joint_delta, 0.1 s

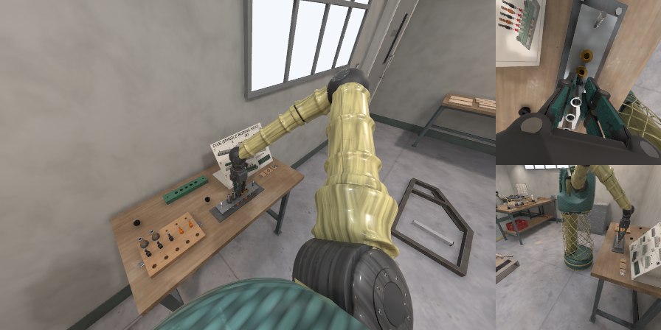R joints 129 57 18 115 -84 -48 -49, 612 -434 910, 0 0 -100, -100 -2 0, 18. Torso joints 750. Base. Camera 114 -57 1608, 57 -51 -64, -66 -75 0

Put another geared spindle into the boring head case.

R499500500500499501501510 B500500500
